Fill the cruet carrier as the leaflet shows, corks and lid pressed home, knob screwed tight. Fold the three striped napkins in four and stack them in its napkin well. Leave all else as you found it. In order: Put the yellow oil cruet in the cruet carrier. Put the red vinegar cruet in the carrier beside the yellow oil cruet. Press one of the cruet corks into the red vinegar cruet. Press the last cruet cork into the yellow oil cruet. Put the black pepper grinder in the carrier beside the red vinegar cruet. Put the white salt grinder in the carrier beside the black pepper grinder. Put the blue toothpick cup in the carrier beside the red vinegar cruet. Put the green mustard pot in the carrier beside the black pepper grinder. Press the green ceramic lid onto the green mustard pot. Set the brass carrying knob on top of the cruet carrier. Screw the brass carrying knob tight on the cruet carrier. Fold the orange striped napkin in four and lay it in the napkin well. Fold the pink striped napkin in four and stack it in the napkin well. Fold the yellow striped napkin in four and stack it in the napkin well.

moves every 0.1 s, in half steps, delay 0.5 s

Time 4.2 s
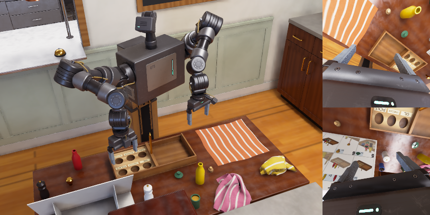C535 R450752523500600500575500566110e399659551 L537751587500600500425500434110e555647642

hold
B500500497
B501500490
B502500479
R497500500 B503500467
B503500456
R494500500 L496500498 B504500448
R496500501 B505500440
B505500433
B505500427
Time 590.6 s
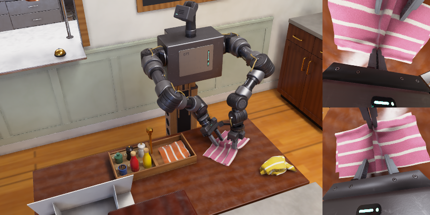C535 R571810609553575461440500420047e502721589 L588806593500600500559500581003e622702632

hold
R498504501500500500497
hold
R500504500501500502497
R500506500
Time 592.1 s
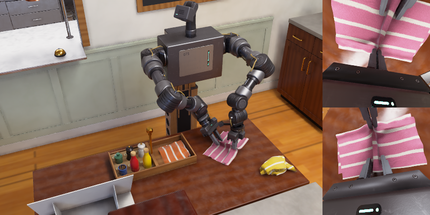C535 R571810609553575461441501419024e502721589 L588806593500600500559500581003e622702632

R500506500501500502497
hold
R500504500501500502497
hold
R500506500500500500497
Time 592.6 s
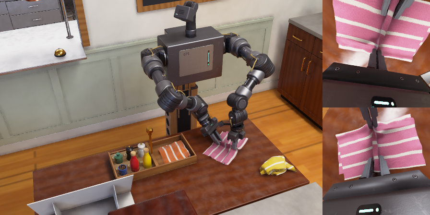C535 R571810609553576461441500420019e502721589 L588806593500600500559500581003e622702632

hold
R498504501500498500497
R500504500501498502500
hold
R498506501
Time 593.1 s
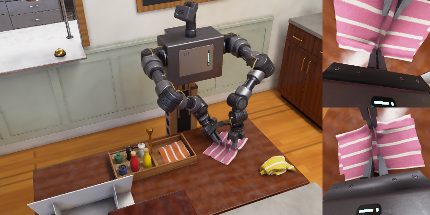C535 R571810609553576461440501420012e502721589 L588806593500600500559500581003e622702632

hold
R498506501498500501496
R500506500501500502508
R500506500501500502497
hold
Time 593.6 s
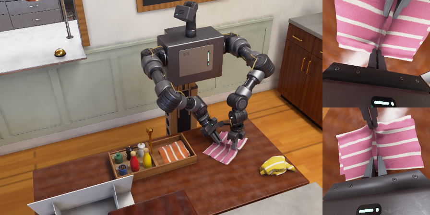C535 R571810609553576462441501419010e502721589 L588806593500600500559500581003e622702632

hold
hold
hold
hold
hold
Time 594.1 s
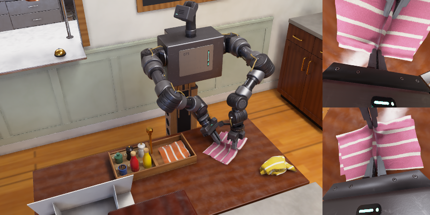C535 R571810609553576461441500419008e502721589 L588806593500600500559500581003e622702632

hold
R498506501501500502497
hold
hold
R498502501501500502504 L500496500
R498496501 L500492500500502500500
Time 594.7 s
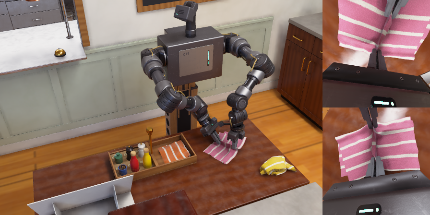C535 R571810609553575461441500419003e502721589 L588806593500600500559500581003e622702632

R500486500498504501500 L500482500500504500500
R500474500498506501500 L502474499500506500500
R500466500500506500500 L501466502500506500500
R497462500500506500500 L503464503500506500500
R497460500500506500500 L501462502500506500500
R500456500498506501500 L503458500499506498500
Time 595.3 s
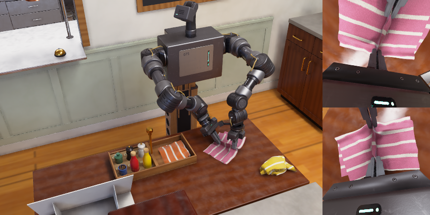C535 R571810609552576462440501420003e503720589 L588805593500600500560500580003e623701632

R502454499 L504454502
R503452503500498500500 L505452503500498500500
R505446503500496500500e500444506 L508446506500494500500
R507442502500494500500e500436506 L511442507500492500500
R510436502500492500500 L514438507500494500500
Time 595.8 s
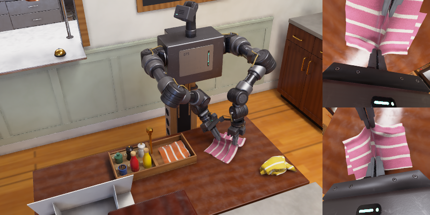C535 R571801609551576459436500423003e509711590 L588797593500600500564500577003e624694633

R514438504500492500500 L518440509500494500500
R514442504500492500500 L519442507500492500500
R515444503500492500500 L519446507502490499500
R514448501500490500500 L519450507502490499500e511462519
R516452500500488500500 L519454507500488500500e514466520
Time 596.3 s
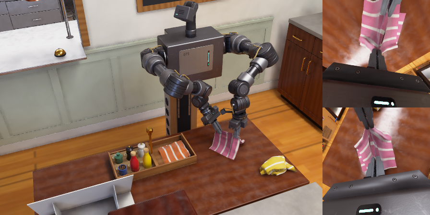C535 R572789609551576459438500421003e510698592 L590784594500600499562500579003e627685636

R516456500500486500500 L522456507500488500500e517470520
R519458497500486500500 L525458508500486500500e518474519
R519462497500486500500 L526462506500486500500e517474520
R520464496500488500500 L525464505500486500500e516478518
R516474497500490500500 L520474504500490500500
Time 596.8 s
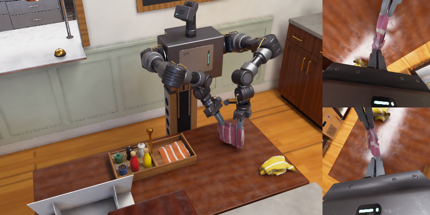C535 R575775609554576463444500417003e506687592 L595771596500600500556500583003e631676641

R510482497 L514482504
R504492499500496500500 L507492502500498500500
hold
L500500500
hold
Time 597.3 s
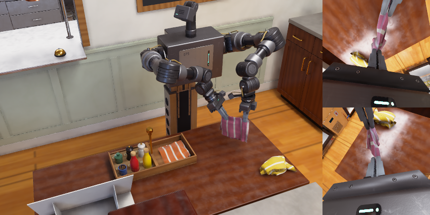C535 R580766609558576469454499411003e500683592 L601762597500600500547500588003e635671645

hold
hold
hold
hold
hold
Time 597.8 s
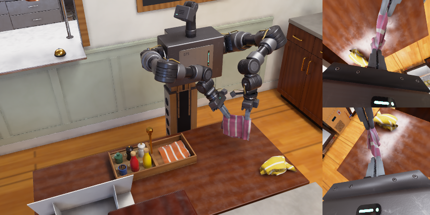C535 R581764608558576471456499410003e499683592 L602760598500600500545500589003e636670646

hold
hold
hold
hold
hold
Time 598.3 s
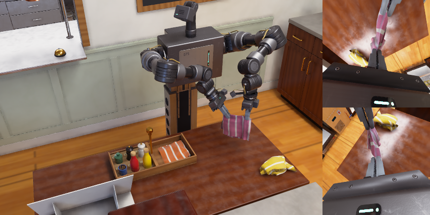C535 R581764608558576471456500410003e499683592 L602760598500600500545500589003e636670646

hold
hold
hold
hold
hold
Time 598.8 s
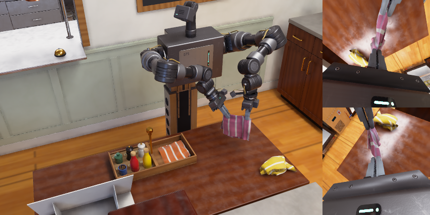C535 R581764608558576471456500410003e499683592 L602760598500600500545500589003e636670646

R498506501 L501506502
R500512503 L501512502
R500524503 L501524502
R501532502 L501532502
R501538502 L503540503
R501538502 L503542503
R497534497 L500538500
R494528492 L497532497
R492520488 L494524490
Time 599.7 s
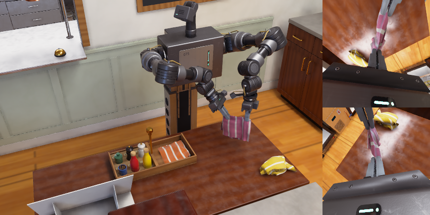C535 R581768609558576471456500410003e500686591 L602764598500600500545500589003e637673645

R493516485 L493520485
R491514484 L493518485
R493514485 L494518487
R494514490e488512495 L494518490
R496516493e495512497 L494516490
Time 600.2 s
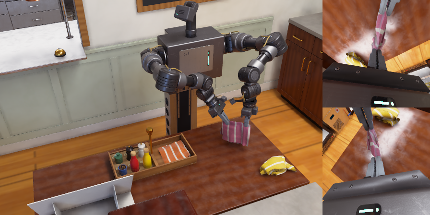C535 R580776608558576471456499410003e499694589 L602773597500600500545500589003e637679643

R500516500 L496516493
R501518504 L499516496
R503518510 L501518502
R506518513 L502518509
R507518515 L506518513
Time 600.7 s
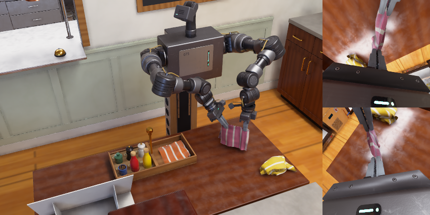C535 R579780604558576471456499410003e496698587 L600777594500600500545500589003e634682640

R506518513 L507518515
R505520512 L507520515
R503520510 L506520513
R504522507 L505520509e502506499
R502522506 L505522509
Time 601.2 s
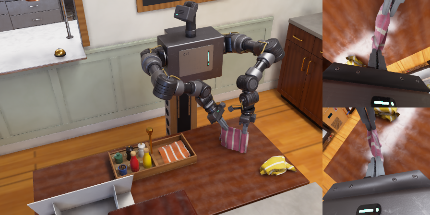C535 R580784606558576471456500410003e498702587 L600781595500600499545500589003e635685639

R501522504 L502522506
R500522503 L501522504
R500516500 L500516500
R500510500 L500510500
R500506500 L500504500
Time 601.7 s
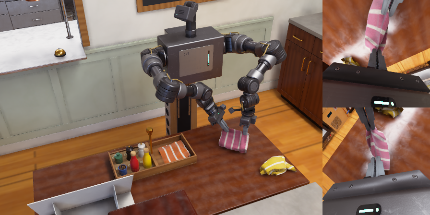C535 R581789609558576471456499410003e500707588 L602786598500600500545500589003e637687640

hold
hold
hold
hold
hold
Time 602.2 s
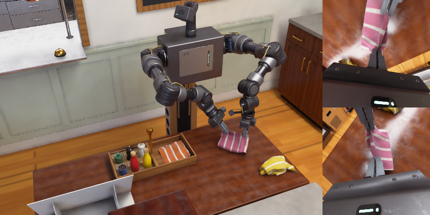C535 R581793609558576471456500410003e500711588 L602790598500600500545500589003e637690639

R499500498 L499502498
R497504497 L497506497
R496510495 L496510495
R495514491 L496514493
R494514490502502499500 L495516491
R494516490 L497518490
R494516490 L494516490
R495516488 L495516488
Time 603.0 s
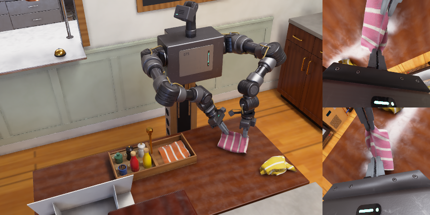C535 R581793608558576471456499410003e499712587 L602791598500600500545500589003e637691639

R493514485 L494514487
R493514485 L493512485
R491512484 L491510484
R493512485e483506496 L491510484
R491510484e482506497 L491510484
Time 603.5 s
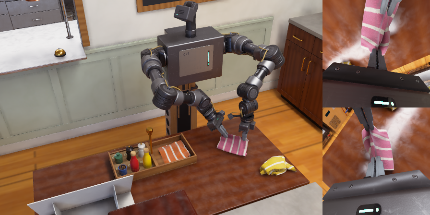C535 R580797606558576471455500411003e495716587 L601795595500600500545500589003e634694637

R493510485e483504496 L491510484
R491510484 L491510484
R491510484 L491510484
R490508482 L491508484
R491508484 L491506484
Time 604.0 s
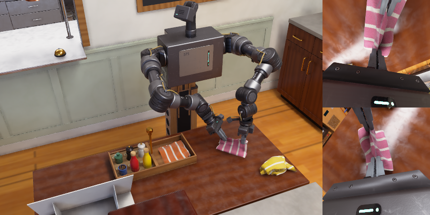C535 R578800602558576471455500411003e491718586 L599797592500600500545500589003e630697635

R491506484 L492506481
R490506482 L492506481
R490504482 L492504481
R490506482 L490504482
R493506482 L492504481
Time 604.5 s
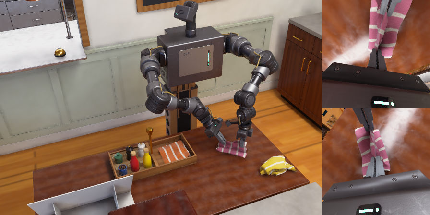C535 R576803598558576471455500411003e487720586 L597800588500600500545500589003e626699633

R493506482 L491504484
R494504487 L494504487
R495502491 L496502493
R497500497 L499502496
hold
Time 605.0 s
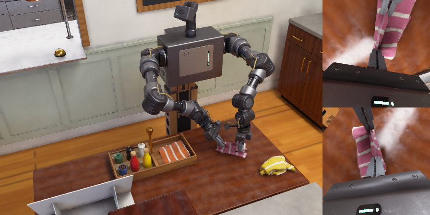C535 R573804594558576471455500411003e483721585 L595801583500600500545500589003e620702631

L500500500
hold
hold
R499500498 L499500498
R498500494 L498500494
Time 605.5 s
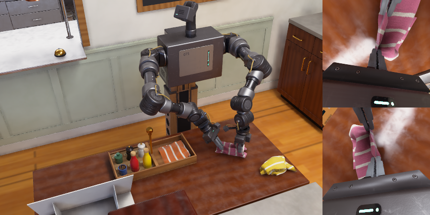C535 R572805591558576471455500411003e481721585 L593802581500600500545500589003e618703631

R494502487 L495502488
R491504484 L491504484
R489504481 L489504481
R489504481 L489504478
R490504479 L490504479
R492504481 L492504481e472524495
R493504485 L494502487e480520496
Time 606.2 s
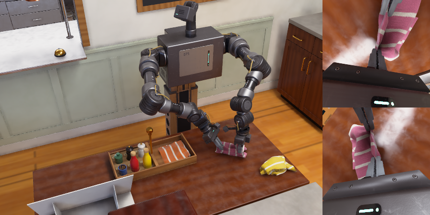C535 R572805590558576471455500411003e479721585 L593802579500600500545500589003e615704630

R495502491 L495502491e485514497
Le492506499
hold
hold
R500500500 L500500500
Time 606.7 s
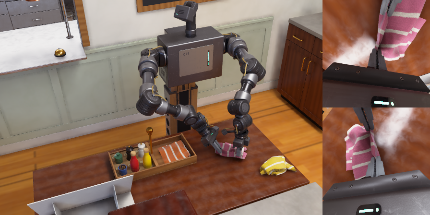C535 R569806585558576471455500411003e476721585 L590803574500600500545500589003e609708629

hold
R500498500500500500527 L500500500500500500528
hold
hold
R500500500
L500498500
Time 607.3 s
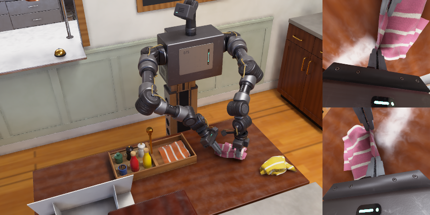C535 R569807584558576471455500411003e475721585 L590803574500600500545500589003e608709629

hold
hold
L500500500
hold
hold
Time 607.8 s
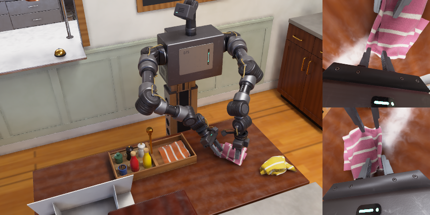C535 R569806584558576471455500411030e475721585 L590803574500600500545500589031e608709629

R500494500 L500494500
R500486500 L500484500
R500472500 L500470500
R500462503 L500458503
R500456503500498500500 L501450502
R501456504500494503500 L503448503501498502500
R504464507501488507500 L511454509502494506500
R509474513502480512500 L519462516505490512500
R510484518503474516500 L535470526506486516500
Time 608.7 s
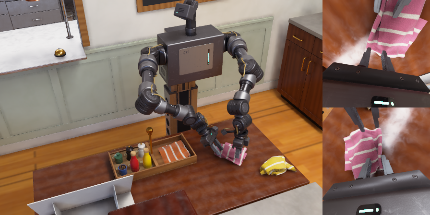C535 R569803584558576471455500411030e475718585 L590800574500600500545500589031e609706629

R514490520504470520500 L541476533505482522500
R512492521504468520500 L547480536507480523500
R512492521504468520500 L547480536506480526500
R510490521504468520500 L545480538508480525500
R510490521504468520500 L545478538508480525500
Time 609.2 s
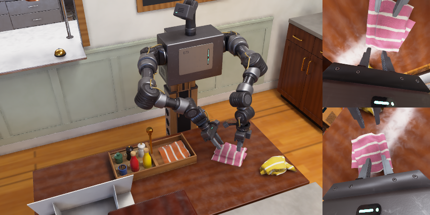C535 R569795586557579477463499407030e477709584 L592789576495600501541501591031e617698631

R510492521504468520500 L545478538508478525500
R510494521501468520500 L545480535506480526500
R510498521497468518500 L541482533505480527500
R508502519494468518500 L536484530504482526500
R510506518493468516500 L526486528502486527500
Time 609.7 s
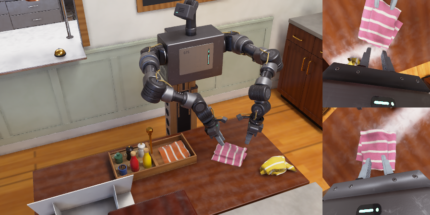C535 R572793591547588493489498401030e487701585 L603784584476597504525502597031e641698639

R510506515490468516500 L518490524499488530500
R509508516489468515500 L515490521497488531500
R509508516489468515500e560478528 L515492521497488531500
R511508517490468516500e559480529 L515492521497488531500
R511508517490466516500 L514494522497488531500
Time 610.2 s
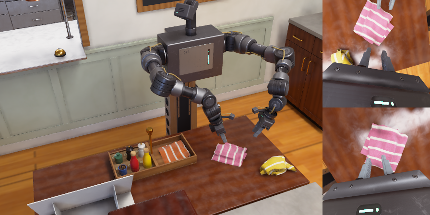C535 R575792595533594503516498401030e499695588 L613779592455589503509501600031e659702651

R511506517489466515500 L514488520497488531500
R509510516489466515500 L514490522497488531500
R509510516489468515500 L512490521497488531500e534536555
R510508515490468516500 L515492521496488529500e532534557
R510508515490468516500e550502531 L515492521496488529500
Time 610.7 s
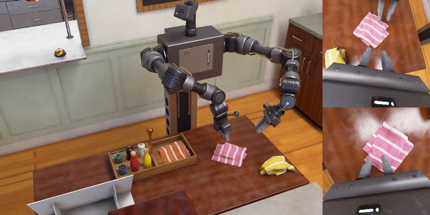C535 R577794599520598502543494410030e513691594 L617777597435575496498504600031e671711663

R512508514489466515500e543512526 L517490520496488532500
R509508513489468515500e542520525 L517490520496488532500
R510508512489468515500e539520524 L517490520497488531500
R510508515489468515500e542522528 L517490520496488529500
R512506514490470513500e538524526 L517490520496490527500
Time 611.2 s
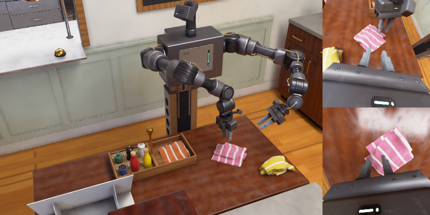C535 R580796603507600498567494426030e526690601 L620775602419557487487504599031e680720676

R508504512492478512500e527520519 L514492517498492523500
R504502505495484507500e519516513 L509494511499494514500
R501502502497492503500 L503496503499496508500
hold
hold
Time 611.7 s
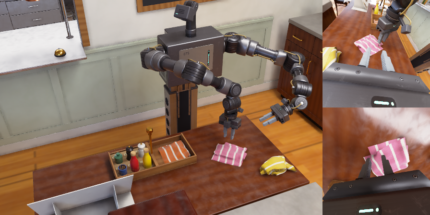C535 R582798606496599489585497447030e535695607 L625773606409535477477502597031e684729689

hold
hold
R498504501501502502500
R498510501503504500500
R498520501504506499500
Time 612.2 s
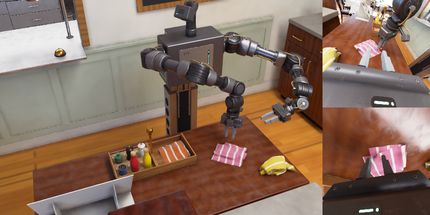C535 R583799607493599486589500455030e537697608 L626772608407526474473500596031e685732692

R498526501505508496500
R497530503506508495500
R497532503506508495500
R498530501506508498500
R498528501504506499500
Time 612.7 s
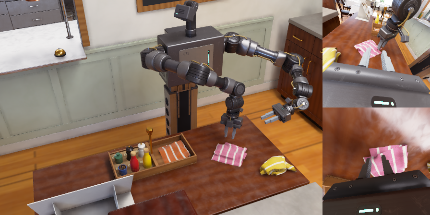C535 R583801608493599487588500453030e537698608 L626772608407526474473500596031e685732692

R498522501
R498520501e496524493
R500516500e498526494
R499510498e495524494
R500504500
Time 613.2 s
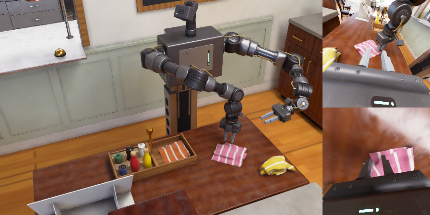C535 R583808608495600492585500447030e536705606 L626772608407526474473500596031e685732692

hold
hold
hold
hold
R500502500
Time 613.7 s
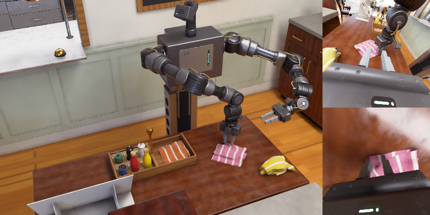C535 R583811608495600493585500447030e535710605 L626772608407526474473500596031e685732692

R500504500
hold
R498504501
R497506500
R497506500
R499506498
hold
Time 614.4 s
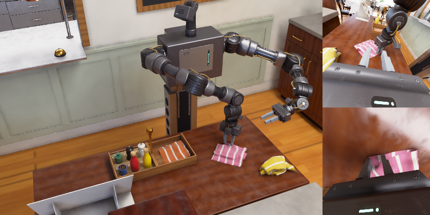C535 R583812608495600493585500447030e535710605 L626772608407526474473500596031e685732692

hold
R497506500500500500497
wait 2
R500506500500500500497
hold
R500504500500500500497
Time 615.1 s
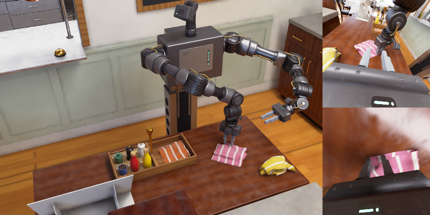C535 R583812608495600493585500447030e535710605 L626772608407526474473500596031e685732692

hold
R499504498500500500497
hold
R499506498498500501497
hold
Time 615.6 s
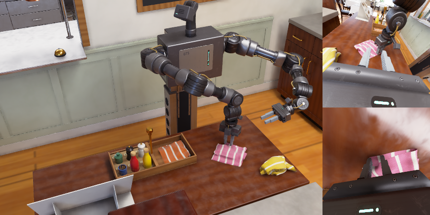C535 R583812608496600493585500447022e535710605 L626772608407526474473500596031e685732692

R498504501500500500497
hold
R500506500500500500497
hold
R500504500500500500497
